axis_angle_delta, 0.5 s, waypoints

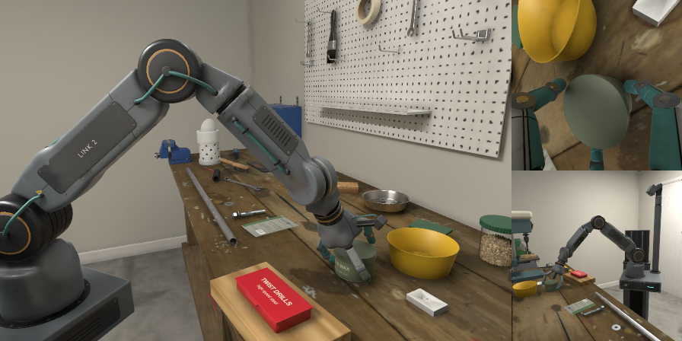R 440 -540 35, 47 -28 -83, -72 43 -55, 95, tips 0 -58 146, 46 26 146, -48 28 147. Camera -264 -652 421, 86 44 -25, 45 -89 -4

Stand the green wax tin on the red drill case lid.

position: 0.0 0.0 0.0; rotation: 0.68 -0.69 0.25 0.1; gripper: 7.3; thumb: 0.0 2.9 -0.4; index: -3.4 -1.9 -0.9; middle: 3.5 -2.0 -0.9
